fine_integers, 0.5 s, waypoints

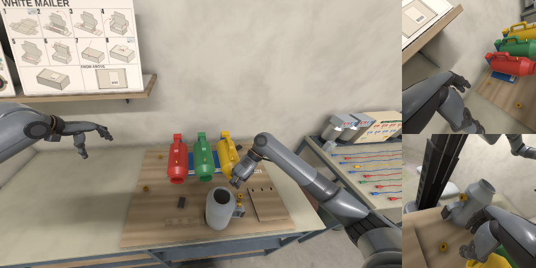R 445 -219 140, 0 0 -100, -46 89 0, 37, tips 16 20 123, 26 73 125, 6 73 125, -13 40 66. L 538 364 338, 0 0 -100, -91 42 0, 87, tips 17 5 123, 28 -98 125, 6 -99 125, -17 -99 121. Base. Head -5 41. Camera 133 -8 723, 75 -6 -66, -9 -100 0
44476,-21851,13980,7419,-30524,-51,3658,1631,2018,12339,2592,7322,12474,560,7329,12453,-1312,4027,6633,53815,36374,33763,-16817,26464,22,8712,1698,516,12330,2830,-9839,12500,560,-9853,12498,-1725,-9895,12136,0,0,0,-860,7207

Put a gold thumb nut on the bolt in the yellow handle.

42859,-23358,6229,8015,-30289,-9,3720,1638,1992,12341,2578,7368,12471,560,7375,12451,-1329,3999,6620,53866,36415,33722,-16819,26462,32,8732,1727,610,12393,2839,-9887,12495,560,-9833,12499,-1701,-9916,12133,-2,-1,5,-845,7209
